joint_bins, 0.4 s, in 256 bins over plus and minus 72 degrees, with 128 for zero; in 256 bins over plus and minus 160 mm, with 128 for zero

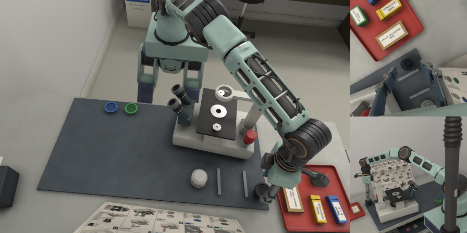R joints -15 65 35 48 -29 70 -35, 626 353 98, 2 10 -99, 97 -24 0, 70. Torso joints 357. Base. Camera 862 56 767, -56 -1 -83, -9 99 5

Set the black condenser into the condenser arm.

129 133 131 128 123 125 130 129 128 128 128 128
